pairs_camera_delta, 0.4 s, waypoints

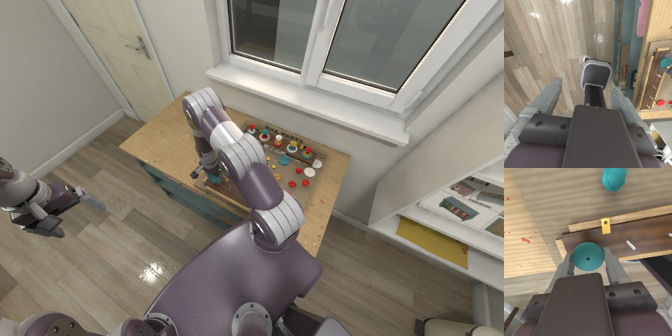R -181 44 923, 0 54 84, 87 41 -26, 57. L -451 132 497, 0 54 84, 74 -57 37, 94. Base. Head -43 57. Camera 885, 0 -54 -84

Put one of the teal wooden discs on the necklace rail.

R: position x=+1 y=+2 z=+3 grip=-8 | L: position x=+0 y=+0 z=+0 rotation rx=+0.1 ry=+0.0 rz=+0.0 | base forward=+0 left=+0 turn_left=+0.0
